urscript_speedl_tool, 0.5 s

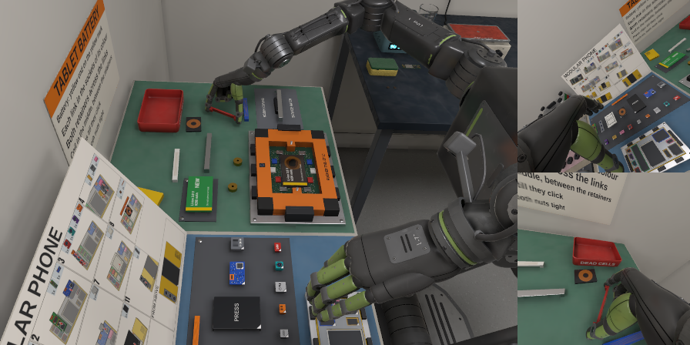R -50 696 872, -15 95 -28, -89 0 46, 56, tips 15 -2 125, 15 93 127, 7 44 63, -10 42 57, -22 42 51. L 159 463 246, 0 100 0, 100 0 3, 96, tips 15 12 123, 21 -106 124, 4 -106 125, -13 -107 122, -28 -104 102. Base. Camera 710, 5 73 69, 100 -7 0

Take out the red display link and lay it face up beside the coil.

speedl(in_tool([0.003, -0.001, 0.001, 0.01, -1.31, 0.00]), a=5) # right
rq_move(148) # right
set_thumb([0.000, 0.000, 0.000]) # right
set_index([0.000, 0.000, 0.000]) # right
set_middle([0.000, 0.000, 0.000]) # right
set_ring([0.000, 0.000, 0.000]) # right
set_little([0.000, 0.000, 0.000]) # right
speedl(in_tool([-0.001, 0.000, 0.000, 0.00, 0.00, 0.00]), a=5) # left
rq_move(0) # left
set_thumb([0.000, 0.000, 0.000]) # left
set_index([0.000, 0.000, 0.000]) # left
set_middle([0.000, 0.000, 0.000]) # left
set_ring([0.000, 0.000, 0.000]) # left
set_little([0.000, 0.000, 0.000]) # left
set_base([0.000, 0.000, 0.000])
